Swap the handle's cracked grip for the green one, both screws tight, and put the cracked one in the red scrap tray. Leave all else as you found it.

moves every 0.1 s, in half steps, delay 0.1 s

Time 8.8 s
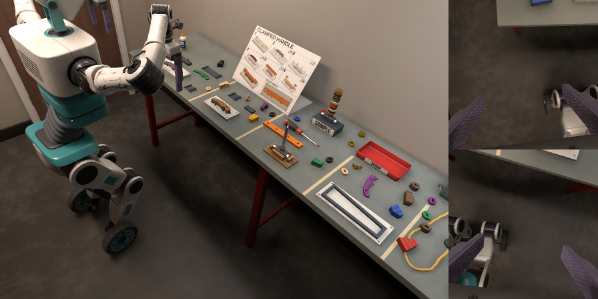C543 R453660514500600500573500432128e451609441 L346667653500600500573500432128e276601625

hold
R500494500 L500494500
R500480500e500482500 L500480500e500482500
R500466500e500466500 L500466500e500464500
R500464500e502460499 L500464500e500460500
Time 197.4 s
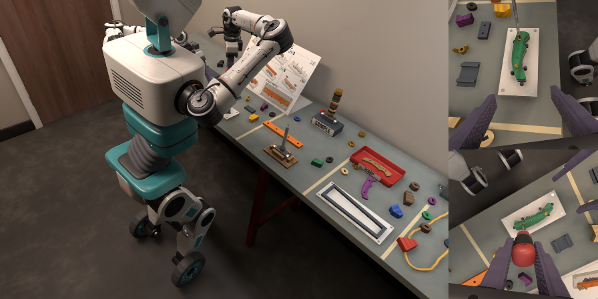C543 R514671548500600500505500600033e546592480 L488703571544582464437500422090e383646594

R500494500500490500500
R500490500500490500500
R500490500500468500500
R500496500500440500500
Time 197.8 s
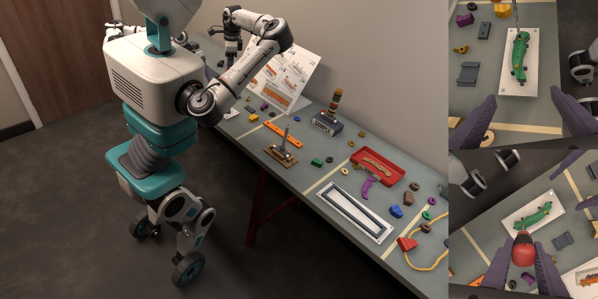C543 R514669548500600500496500600033e546593480 L488703571544582464437500422090e383646594

R500500503500416500500
R500500503500400500500
R498500501500392500500
R498500501500392500500
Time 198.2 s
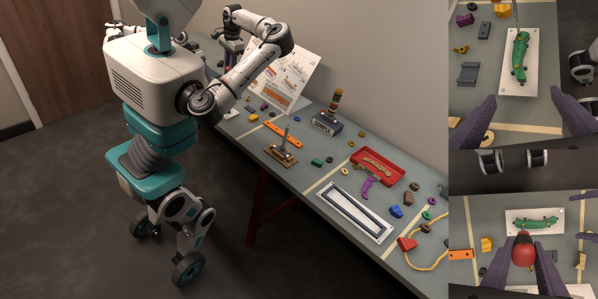C543 R514669548500600500435500576033e549598482 L488703571545582464437500422090e383646594

R498500501500392500500
R498500501500392500500e505516503
R497500500500392500500
R497498500500392500500
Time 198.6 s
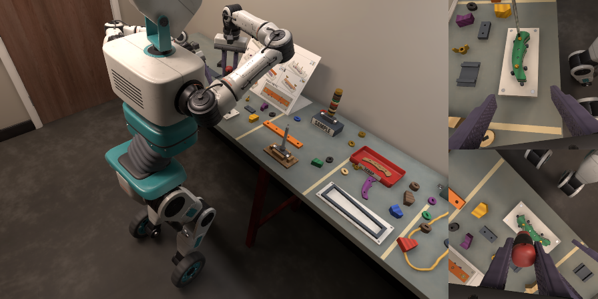C543 R514669548500600500401500513033e550602482 L488703571544582464437500422090e383646594

R499500498500392500500
R499500498500392500500
R499500498498392501500
R499500498498390501500
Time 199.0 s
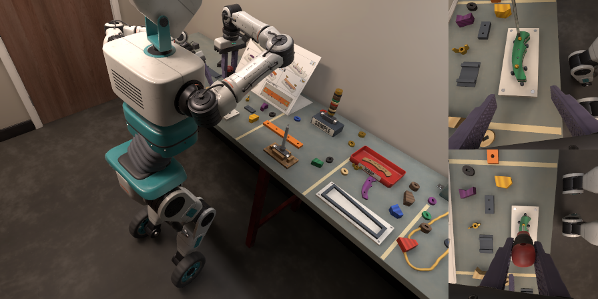C543 R514669548500600500423500436033e551606483 L488703571544582464437500422090e383646594

R499500498500390500500e503512503
R499500498500392500500
R500500497500392500500
R500500497500392500500
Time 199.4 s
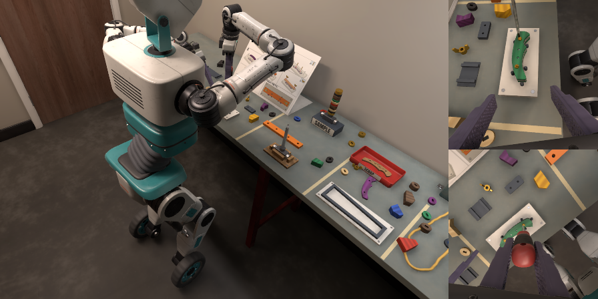C543 R513669548500600500506500400033e552611484 L488703571545582464437500422090e383646594

R502500499500392500500
R502500499500392500500
R502500499500392500500
R502500499500394500500e501506502
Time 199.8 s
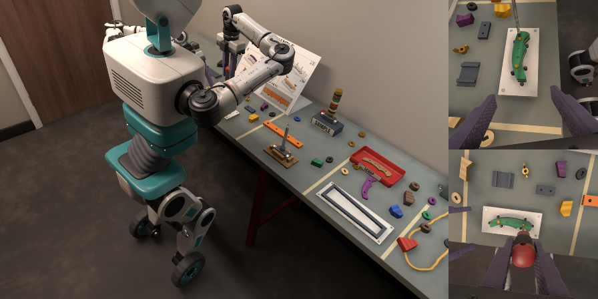C543 R514669548500600500578500437033e553615485 L488703571544582464437500422090e383646594

R502500499499406498500
R501498502500424497500
R500500500502456499500
R500500500
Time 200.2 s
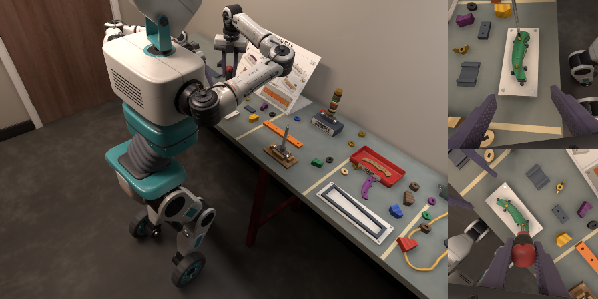C543 R514669547501600500600499492033e553615485 L488703571544582464437500422090e383646594

hold
hold
R500504500
R500508500
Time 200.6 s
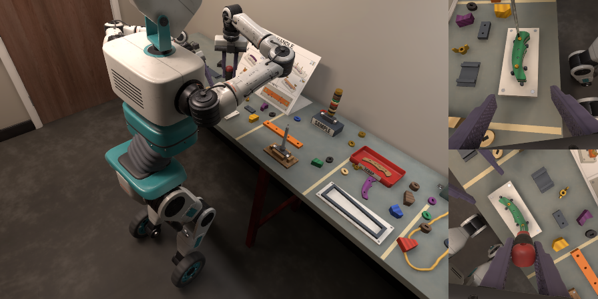C543 R514669547501600500600499498033e553615485 L488703571544582464437500422090e383646594

R500508500
R500508500500506500500
R500506500500534500500
R500504500500568500500
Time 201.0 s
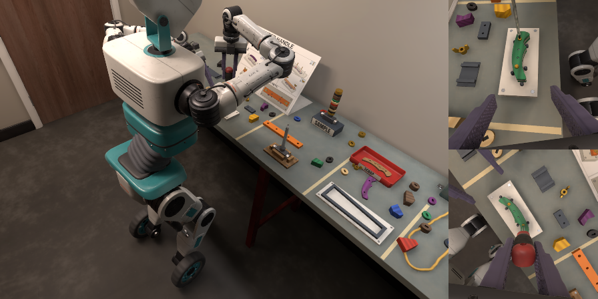C543 R514671547500600500600500493033e553616485 L488703571545582464437500422090e383646594

R498504501500592500500
R498504501500604500500
R498504501500610500500
R498504501500610500500
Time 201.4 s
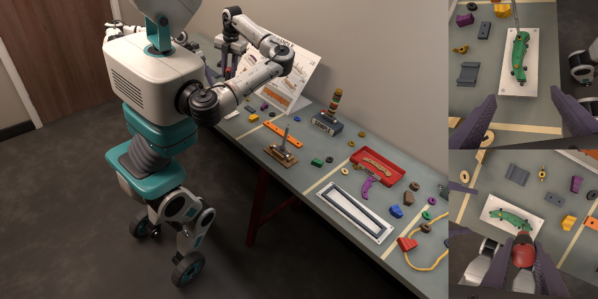C543 R514671548500600500578500438033e553615485 L488703571545582464437500422090e383646594

R500504500500610500500e497484497
R500504500500610500500
R501504502500610500500
R501504502500610500500
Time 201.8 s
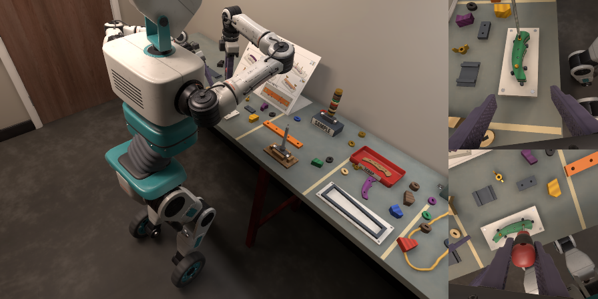C543 R513671548500600500506500400033e553611484 L488703571544582464437500422090e383646594

R501504502500610500500
R501504502500610500500e495478497
R501504502500610500500
R500504500500610500500
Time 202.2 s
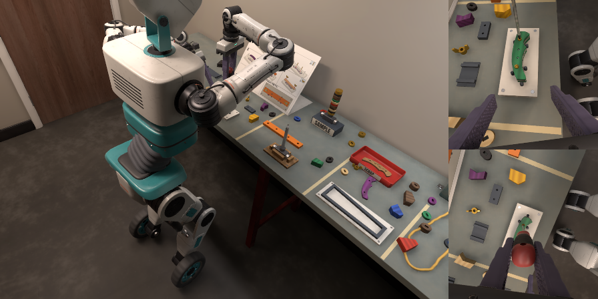C543 R514671548500600500423500436033e551607483 L488703571545582464437500422090e383646594

R500504500500610500500
R501504502500610500500
R501504502500608500500
R502504499500608500500
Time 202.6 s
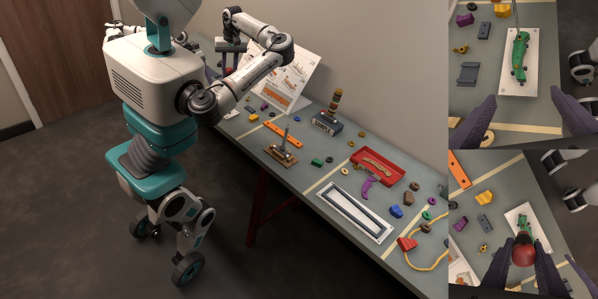C543 R514671548500600500400500503033e551604483 L488703571545582464437500422090e383646594

R502504499500610500500
R502504499500610500500
R502504499500610500500e488472495
R499504498500608500500
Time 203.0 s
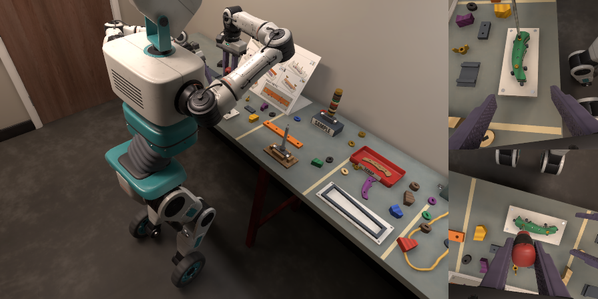C543 R514671548500600500443500582033e549598481 L488703571544582464437500422090e383646594

R499504498499600498500
R499504498500582500500
R500502500500540500500
R500500500500500500500
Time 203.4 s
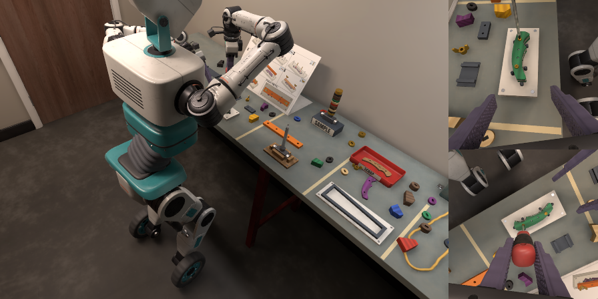C543 R514671548500600500506500600033e547594481 L488703571545582464437500422090e383646594

R500494500500490500500
R500490500500490500500
R500490500500468500500
R498496501500440500500
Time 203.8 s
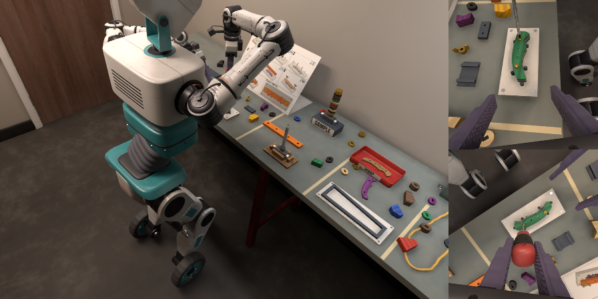C543 R514669548500600500497500600033e547595481 L488703571544582464437500422090e383646594

R500500503500414500500
R500500503500398500500
R498500501500394500500
R498500501500392500500
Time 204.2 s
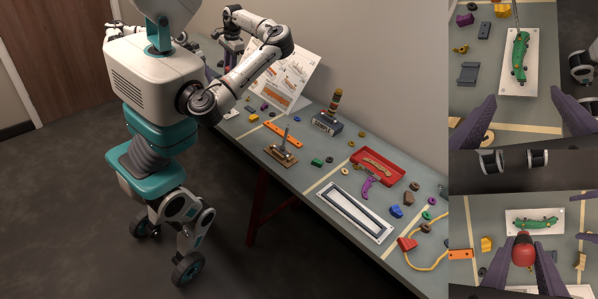C543 R514669548500600500435500576033e549600482 L488703571544582464437500422090e383646594

R498500501500392500500
R499500498500392500500e507516502
R499500498501392502500
R497500500500392500500
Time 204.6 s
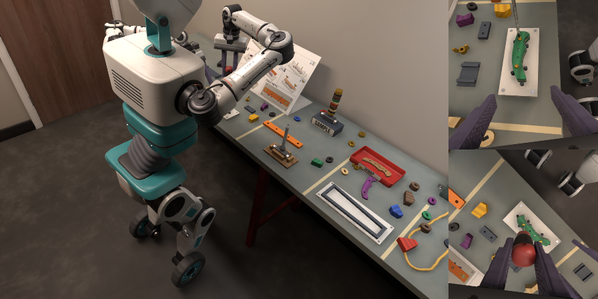C543 R514669548500600500400500503033e551604483 L488703571544582464437500422090e383646594

R497500500500392500500
R497500500500392500500
R500500497500392500500
R500500497500392500500
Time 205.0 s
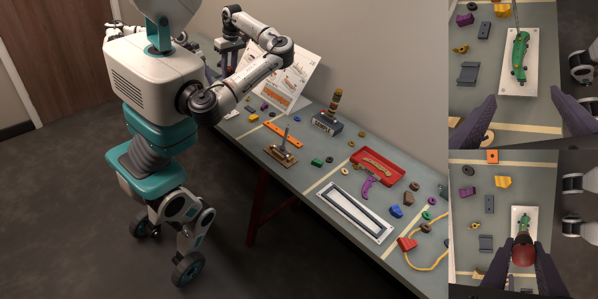C543 R513669548500600500423500436033e552608484 L488703571544582464437500422090e383646594

R499498498500392500500e501510504
R499500498499390498500
R500500500499390498500
R502500499498392501500
